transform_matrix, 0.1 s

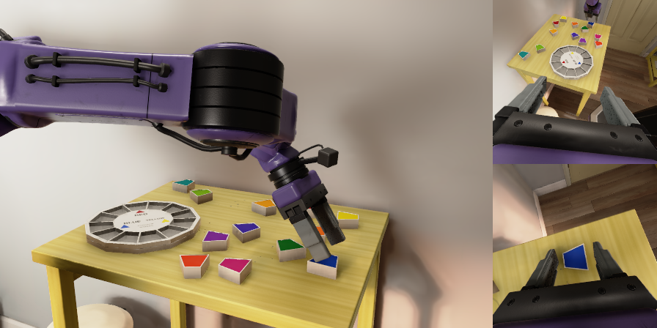R 372 -636 53, -18 -53 -83, -94 33 0, 62. L 448 36 250, 4 -83 -56, -100 1 -10, 94. Camera -326 -632 382, 95 19 -27, 20 -98 0
right matrix: -0.279 -0.943 -0.185 0.372 -0.781 0.334 -0.528 -0.636 0.559 -0.003 -0.829 0.053; gripper: 0.062
left matrix: -0.089 -0.995 0.045 0.448 -0.561 0.013 -0.827 0.036 0.823 -0.099 -0.560 0.250; gripper: 0.094

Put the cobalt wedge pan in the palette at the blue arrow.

right matrix: -0.269 -0.947 -0.178 0.377 -0.784 0.322 -0.530 -0.635 0.559 -0.003 -0.829 0.051
left matrix: -0.088 -0.995 0.045 0.448 -0.561 0.013 -0.828 0.036 0.823 -0.098 -0.559 0.250
